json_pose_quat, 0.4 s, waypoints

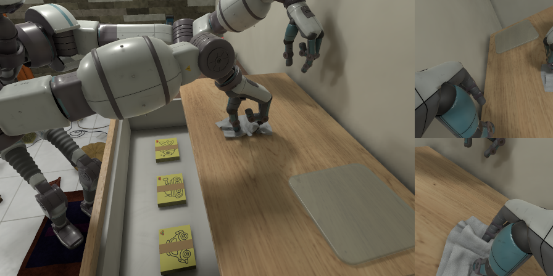R 899 235 971, -3 4 -100, 68 73 1, 20, tips 22 29 153, 22 87 155, 9 53 91. L 937 480 1080, 1 0 -100, -93 35 0, 22, tips 21 -28 153, 22 -88 155, 9 -54 93. Camera 1126 -306 1377, -44 65 -62, 83 56 1
{"right": {"position": [0.899, 0.235, 0.971], "rotation": [0.020, -0.364, -0.931, -0.014], "gripper": 0.020, "thumb": [0.022, 0.029, 0.153], "index": [0.022, 0.087, 0.155], "middle": [0.009, 0.053, 0.091]}, "left": {"position": [0.937, 0.480, 1.080], "rotation": [0.003, -0.568, 0.823, -0.001], "gripper": 0.022, "thumb": [0.021, -0.028, 0.153], "index": [0.022, -0.088, 0.155], "middle": [0.009, -0.054, 0.093]}}

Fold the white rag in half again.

{"right": {"position": [0.904, 0.239, 0.969], "rotation": [0.021, -0.368, -0.929, -0.013], "gripper": 0.033, "thumb": [0.021, 0.019, 0.154], "index": [0.021, 0.092, 0.155], "middle": [0.009, 0.054, 0.093]}, "left": {"position": [0.938, 0.481, 1.079]}}
